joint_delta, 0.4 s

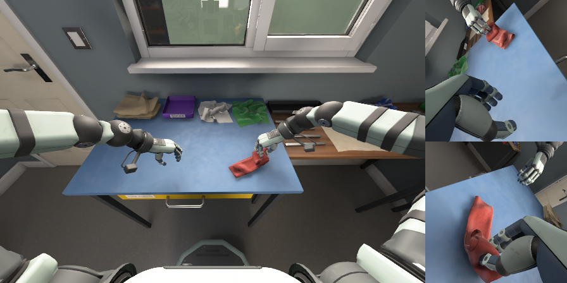R joints 132 47 39 99 29 -47 -112, 470 -199 866, -1 3 -100, -1 100 3, 4, tips 14 25 105, 20 42 106, 4 42 106, -11 39 102. L joints 157 34 12 125 1 -21 -72, 422 154 888, 1 0 -100, -43 90 -1, 36, tips 13 -15 104, 18 -64 105, 3 -63 105, -11 -64 102. Torso joints 598. Base. Head 0 49. Camera 132 0 1329, 66 0 -75, 0 -100 0

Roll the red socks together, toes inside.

R545386483511563531518496t500517495i497490495m500494497r500500500 L500500500500500500500499t500500500i500500500m500500500r500500500 B500500500
